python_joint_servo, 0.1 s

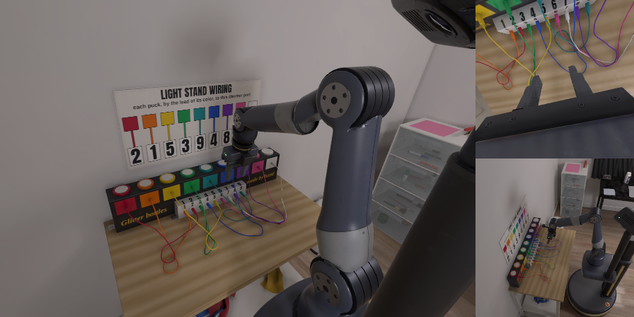R joints 1 20 90 1 58 -2, 508 -4 252, 21 1 -98, 1 -100 -1, 50. Torso joints 445. Base. Camera -84 386 712, 73 -49 -49, -53 -85 5
arm.servo_j([0.015, 0.348, 1.567, 0.015, 1.019, -0.035])
arm.gripper.move(0.050)
torso.move(0.445)
base.move(0.000, 0.000, 0.000)

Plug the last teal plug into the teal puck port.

finish()
